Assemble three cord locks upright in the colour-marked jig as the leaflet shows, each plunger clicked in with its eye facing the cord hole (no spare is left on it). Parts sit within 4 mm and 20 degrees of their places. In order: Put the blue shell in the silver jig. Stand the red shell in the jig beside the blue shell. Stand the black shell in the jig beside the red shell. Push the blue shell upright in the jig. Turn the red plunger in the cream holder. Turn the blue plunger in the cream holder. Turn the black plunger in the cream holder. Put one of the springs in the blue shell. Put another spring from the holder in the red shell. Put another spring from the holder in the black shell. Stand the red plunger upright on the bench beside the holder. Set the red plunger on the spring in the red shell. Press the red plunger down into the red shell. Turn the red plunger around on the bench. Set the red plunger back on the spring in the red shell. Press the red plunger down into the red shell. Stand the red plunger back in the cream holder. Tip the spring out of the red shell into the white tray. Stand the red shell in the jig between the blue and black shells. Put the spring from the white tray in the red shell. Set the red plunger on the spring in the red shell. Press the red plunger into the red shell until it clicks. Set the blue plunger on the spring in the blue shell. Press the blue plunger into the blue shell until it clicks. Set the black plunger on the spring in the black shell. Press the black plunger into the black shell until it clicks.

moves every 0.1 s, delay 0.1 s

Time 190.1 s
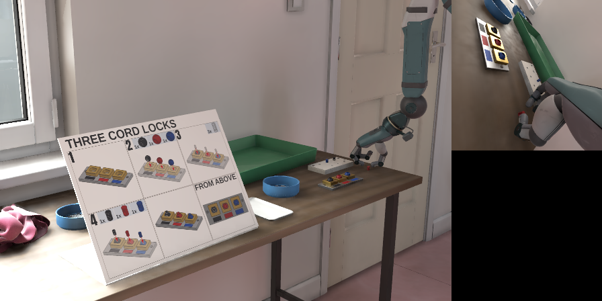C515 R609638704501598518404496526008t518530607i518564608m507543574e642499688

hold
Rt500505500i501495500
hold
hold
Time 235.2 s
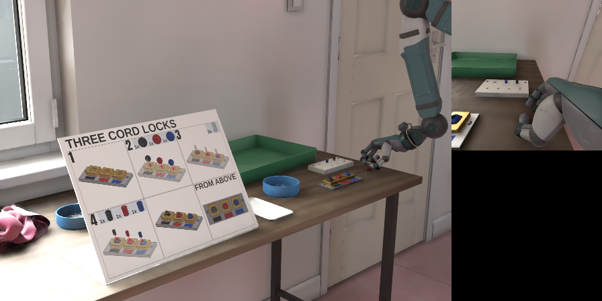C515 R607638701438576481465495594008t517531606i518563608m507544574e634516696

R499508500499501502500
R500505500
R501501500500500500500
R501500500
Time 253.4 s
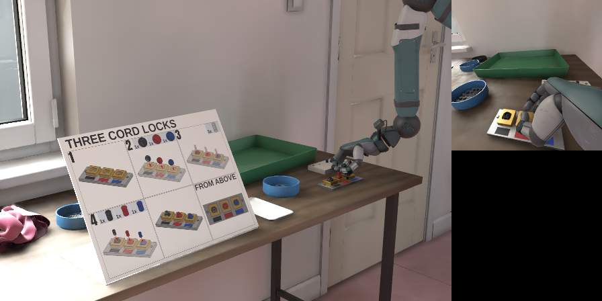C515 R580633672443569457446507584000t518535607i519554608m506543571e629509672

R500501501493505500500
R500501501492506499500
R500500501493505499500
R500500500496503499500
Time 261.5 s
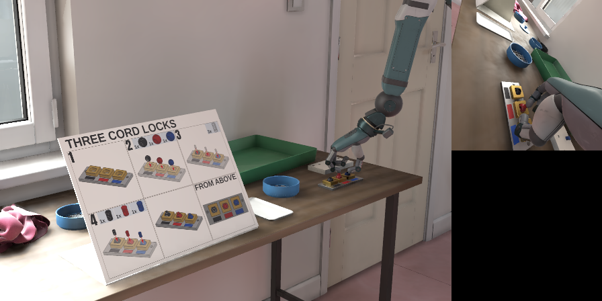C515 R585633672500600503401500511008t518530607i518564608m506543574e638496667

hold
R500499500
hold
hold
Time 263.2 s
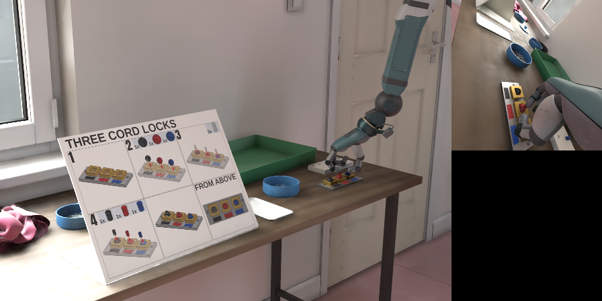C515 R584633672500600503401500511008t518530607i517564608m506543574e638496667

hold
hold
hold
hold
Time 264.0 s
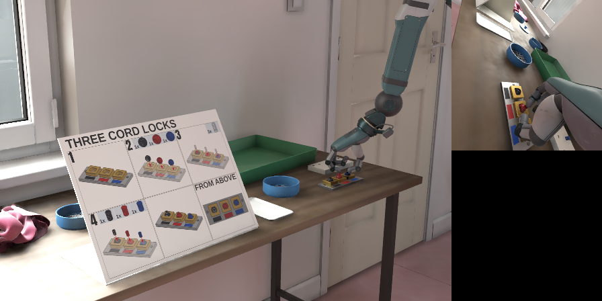C515 R584633672500600503401500511008t518530607i517564608m506543574e638496667

hold
hold
hold
hold
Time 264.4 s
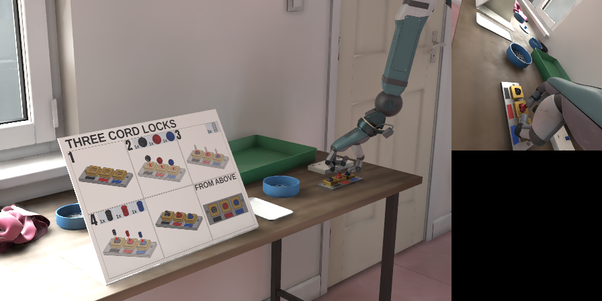C515 R584633672500600503401500511008t518530607i517564608m506543574e638496667

hold
hold
hold
hold
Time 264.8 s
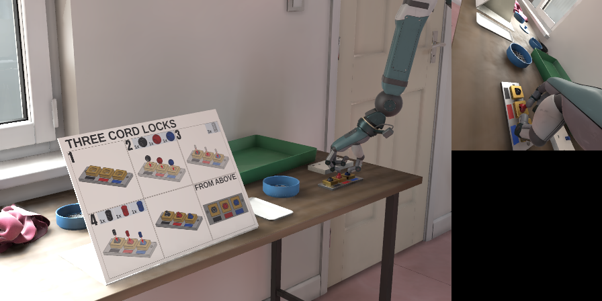C515 R584633672500600503401500511008t518530607i517564608m506543574e638496667

hold
hold
hold
hold
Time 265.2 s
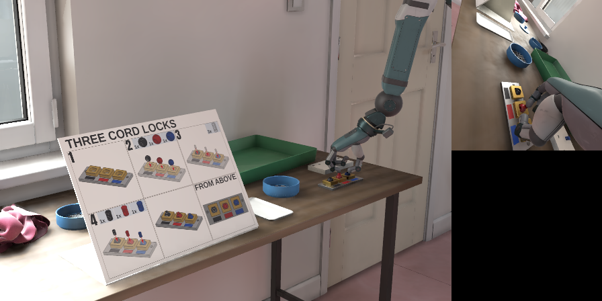C515 R584633672500600503401500511008t518530607i517564608m506543574e638496667

hold
hold
hold
hold
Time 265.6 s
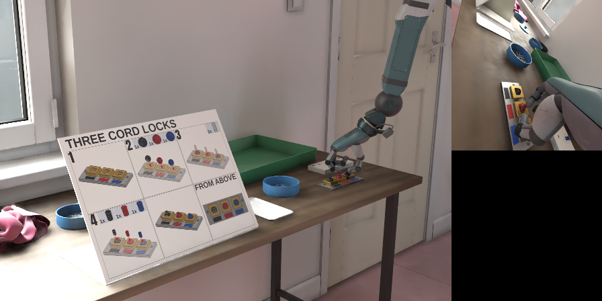C515 R584633672500600503401500511008t518530607i517564608m506543574e638496667

hold
hold
hold
hold
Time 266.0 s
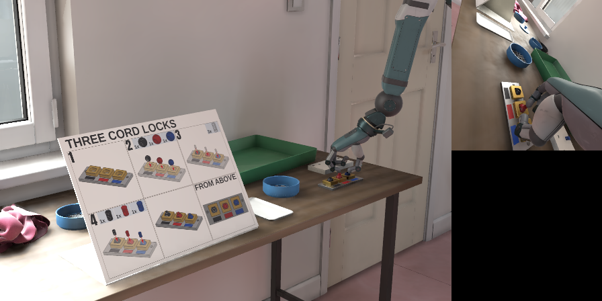C515 R584633672500600503401500511008t518530607i517564608m506543574e638496667

hold
hold
hold
hold
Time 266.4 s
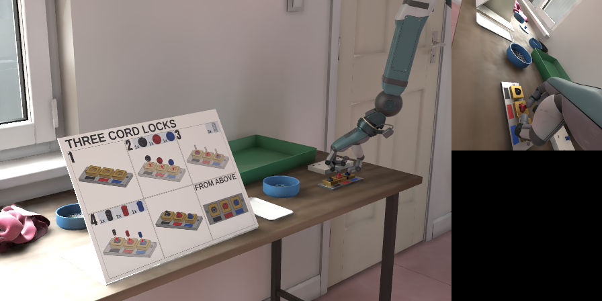C515 R584633672500600503401500511008t518530607i517564608m506543574e638496667

hold
hold
hold
hold
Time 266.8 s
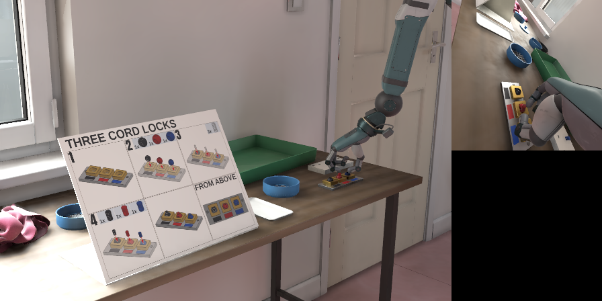C515 R584633672500600503401500511008t518530607i517564608m506543574e638496667

hold
hold
hold
hold
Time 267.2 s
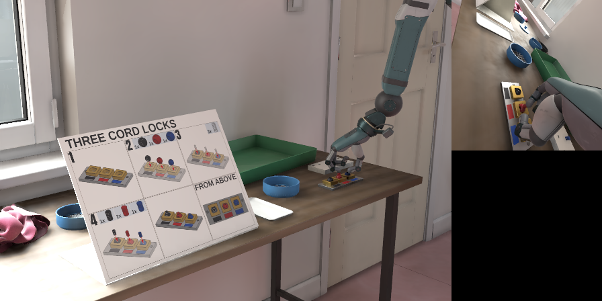C515 R584633672500600503401500511008t518530607i517564608m506543574e638496667

hold
R501500499
R501499499
hold
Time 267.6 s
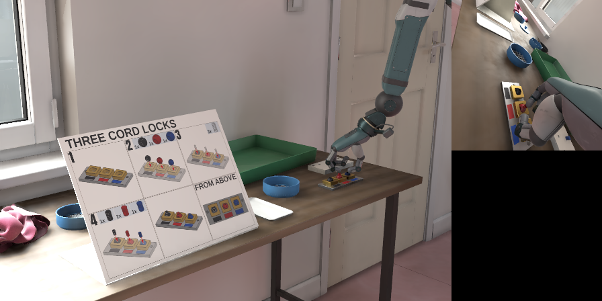C515 R585633672500600503401500511008t518530607i517564608m506543574e638496667

hold
hold
R500499500
hold
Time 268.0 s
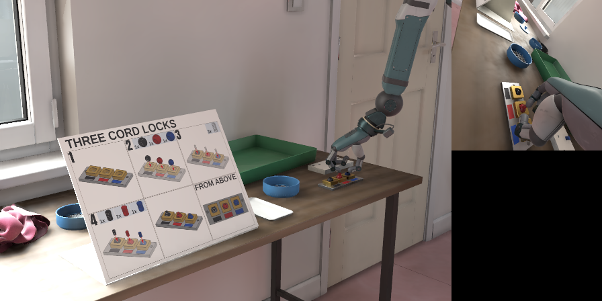C515 R585633672500600503401500511008t518530607i517564608m506543574e638496667

R500499500
hold
R500499500
R500499500
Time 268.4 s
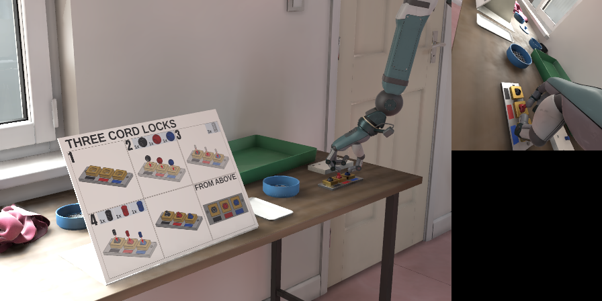C515 R585633672500600503401500511008t518530607i517564608m506543574e639495667

R500499500
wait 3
R499501499
R499502499
R500502499
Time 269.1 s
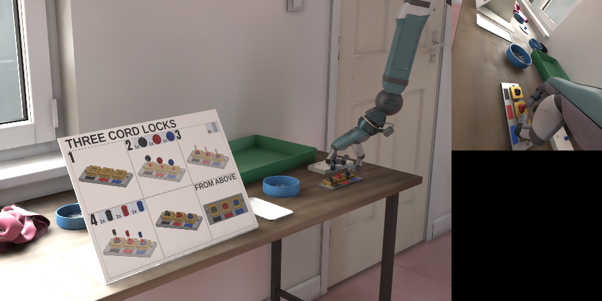C515 R584633672500600503401500511008t518530607i517564608m506543574e638496667

R501501500
R502501500
hold
R500501500
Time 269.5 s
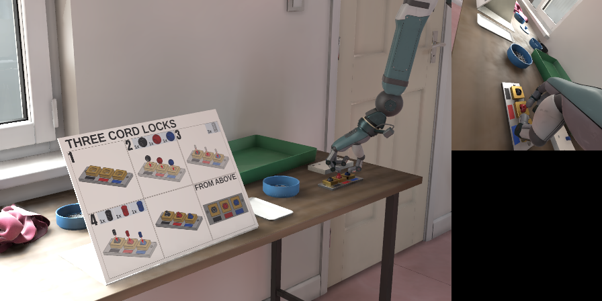C515 R585633671500600503401500511008t518530607i517564608m506543574e638496667

R500502500
hold
Ri500499500
hold
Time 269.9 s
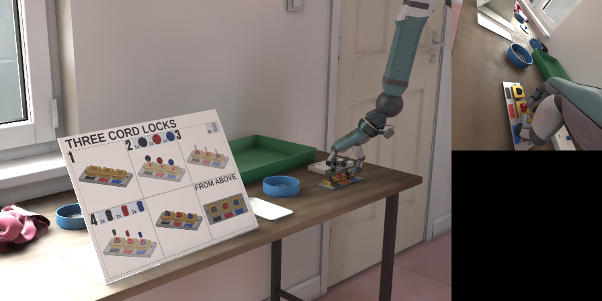C515 R585634671500600503401500511008t518530607i518564608m506543574e638496667

R500501500
hold
hold
Ri500501500
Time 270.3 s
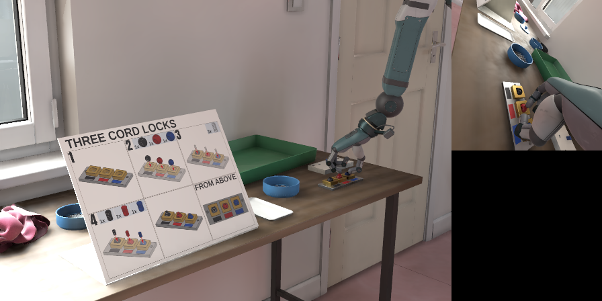C515 R585634671500600503401500511008t518530607i518563608m506543574e638496667

hold
hold
hold
hold
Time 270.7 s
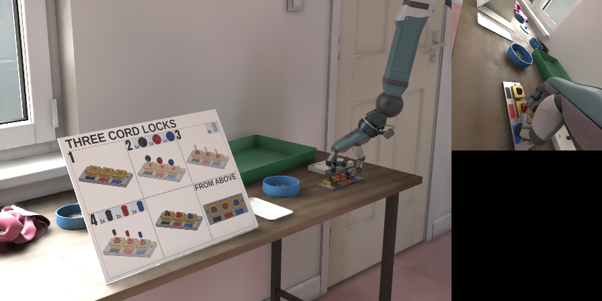C515 R585634671500600503401500511008t518530607i518563607m506543574e638496667

hold
hold
R499501500500500499500
hold
hold
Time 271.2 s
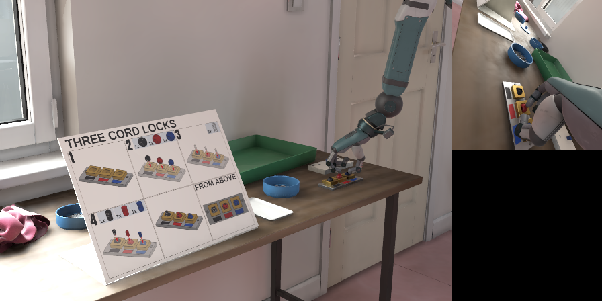C515 R585634671501600503401501511008t518530607i518563607m506543574e638496667

R500500501
hold
hold
Ri499501501
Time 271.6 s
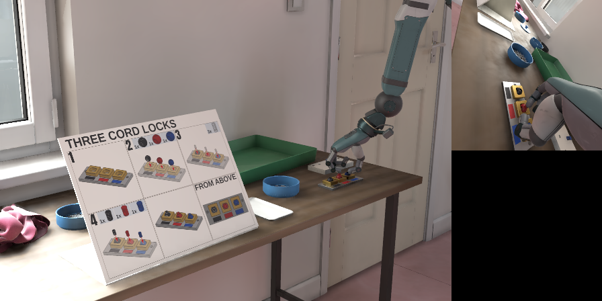C515 R585634672501600503401501511008t518530607i518563607m506543574e638496667

hold
hold
hold
hold
hold
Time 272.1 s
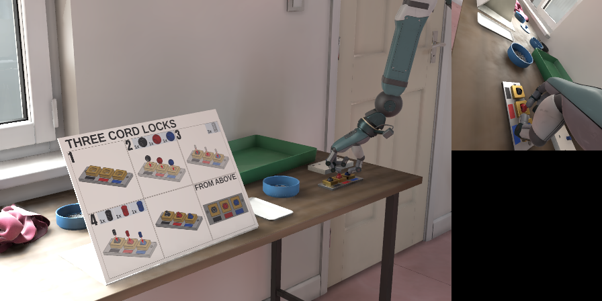C515 R585634672501600503401501511008t518530607i518564608m506543574e638496667

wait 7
Ri499501501
hold
hold
hold
hold
hold
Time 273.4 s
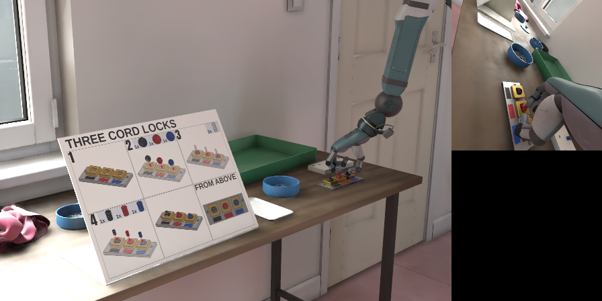C515 R585634672501600503401501511008t518530607i518564608m506543574e638496667

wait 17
Ri500500501
hold
hold
hold
hold
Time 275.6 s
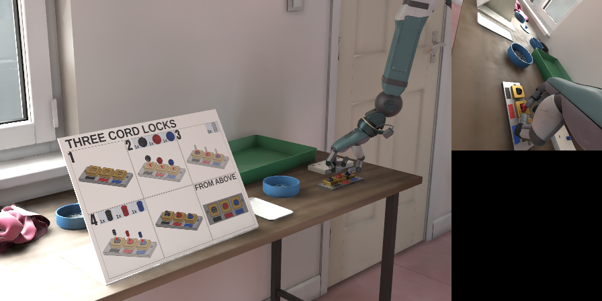C515 R585634672501600503401501511008t518530607i518563608m506543574e638496667

Ri499501501
hold
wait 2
R499502500
R499503501
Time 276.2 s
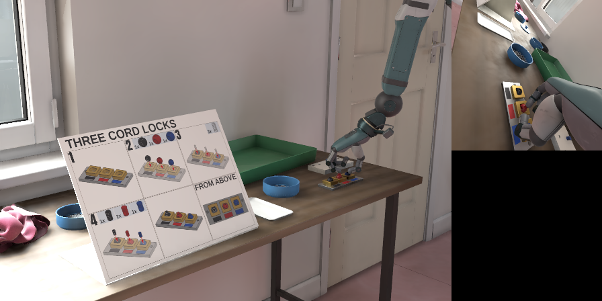C515 R585634672501600503401501511008t518530607i518563608m506543574e638496667

R499504501500500500500i499502501
hold
R500504501
R500505501i499503502
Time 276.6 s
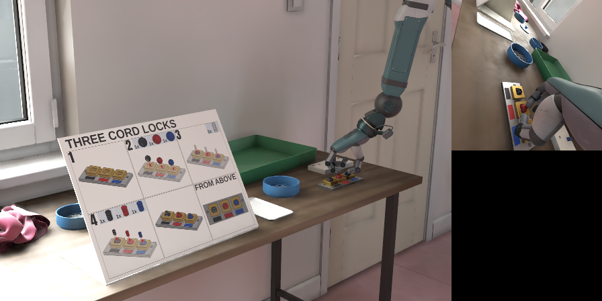C515 R584634672500600503401500511007t518530607i518562607m506543574e637497667

R500505501
R500505501i499504503
hold
Ri499505504
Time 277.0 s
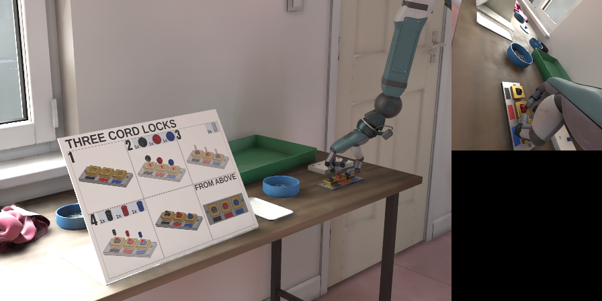C515 R584634672500600503401500511007t518530607i518562606m506543574e637497667

hold
Ri498506505
hold
hold
R501503501i498507505
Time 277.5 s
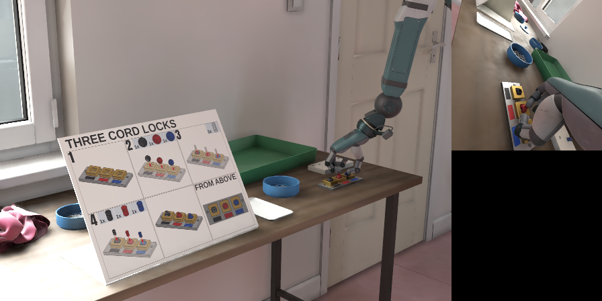C515 R584634672500600503401499511007t518530607i518562606m506543574e637497667

R501503500
R501502500i498507505
R501502501
R501501501
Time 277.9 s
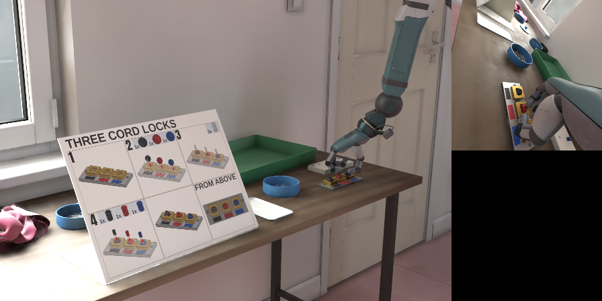C515 R584634671500600503401500511008t518530607i518563608m506543574e638496667

hold
R500501501
Ri499505502
R500501501
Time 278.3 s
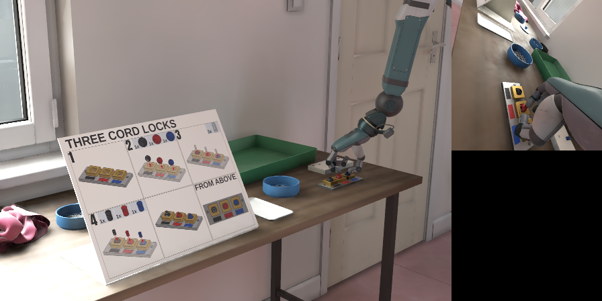C515 R585633671500600503401500511008t518530607i517565609m506543574e638496667

R500500501
Ri499503501
R500500501
R500499500i499500500
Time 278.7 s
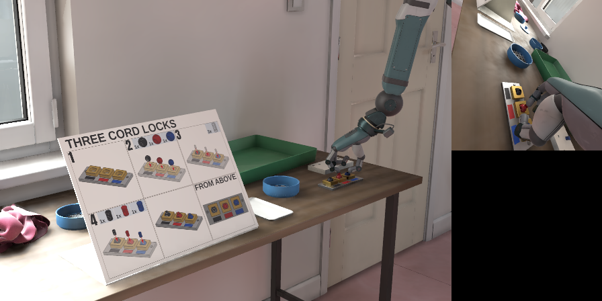C515 R585633672501600503401500511010t518530607i517567610m506543574e638496667

Ri500499499
R500499500i500497499
R500498501i501496498
hold
